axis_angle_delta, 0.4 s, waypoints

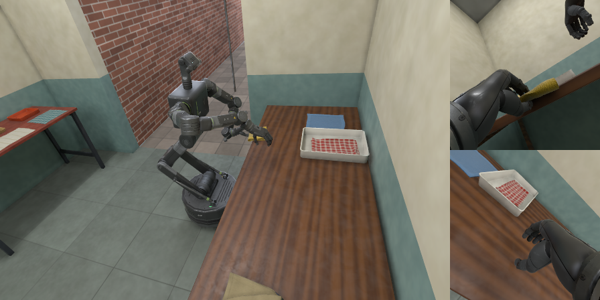R 552 -197 141, 8 5 -100, 99 14 9, 53, tips 15 13 124, 21 81 126, 4 81 125, -13 81 121, -28 83 109. L 413 91 11, 94 -9 -34, -34 0 -94, 12, tips 15 -32 125, 21 -58 127, 4 -59 126, -13 -57 122, -27 -57 109. Base. Camera 818 -1388 986, -33 75 -58, 94 31 -13

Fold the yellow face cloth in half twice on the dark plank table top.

right position: 0.0 0.0 0.0; gripper: 5.3; thumb: 0.0 0.0 0.0; index: 0.0 0.0 0.0; middle: 0.0 -0.1 0.0; ring: 0.0 -0.1 0.0; little: 0.0 0.0 -0.1
left position: -0.1 -0.1 -0.2; rotation: -0.15 0.99 0.02 0.2; gripper: 0.0; thumb: 0.0 -0.2 -0.1; index: 0.0 0.4 -0.1; middle: 0.0 0.9 0.0; ring: 0.1 0.8 -0.1; little: 0.0 0.8 0.0
